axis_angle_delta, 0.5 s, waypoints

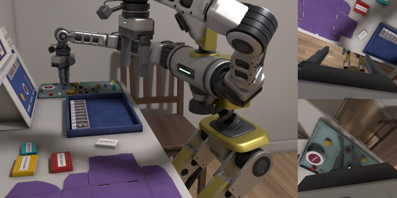R 432 -536 29, 0 0 -100, -75 -66 0, 22. L 378 205 263, 0 0 -100, 0 -100 0, 110. Base. Camera 674 960 456, -39 -86 -33, -92 40 2

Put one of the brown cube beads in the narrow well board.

right position: 0.0 0.0 -0.4; gripper: 0.0
left position: 0.0 0.0 -0.1
base: 0.0 0.0 0.0
